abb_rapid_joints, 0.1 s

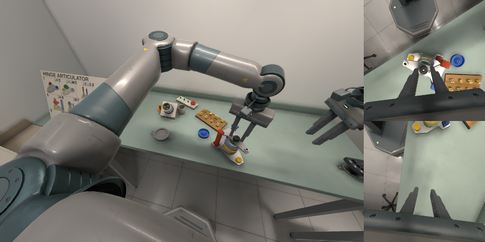R joints 122 47 -125 102 -71 76 -59, 602 -317 171, 0 1 -100, 97 26 0, 38. L joints 100 11 -96 104 -81 84 -99, 513 -51 133, 0 0 -100, 19 98 0, 37. Torso joints 658. Base. Head 25 47. Camera 128 32 563, 62 29 -73, 43 -90 0
T_ROB_R: MoveAbsJ [122.1,46.8,-125.0,101.9,-70.7,75.6,-58.8], vmax, fine, tool0;
T_ROB_R: g_MoveTo 38.1;
T_ROB_L: MoveAbsJ [100.4,10.7,-96.1,104.3,-81.4,83.5,-98.6], vmax, fine, tool0;
T_ROB_L: g_MoveTo 37.1;
Set_torso [657.9];
Set_base [0.0,0.0,0.0];
Set_head [25.3,46.8];

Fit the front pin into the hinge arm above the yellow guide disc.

T_ROB_R: MoveAbsJ [122.1,46.7,-125.0,101.9,-70.7,75.6,-58.7], vmax, fine, tool0;
T_ROB_L: MoveAbsJ [102.5,17.1,-95.0,107.7,-80.4,85.0,-99.4], vmax, fine, tool0;
Set_base [0.0,-0.1,0.0];
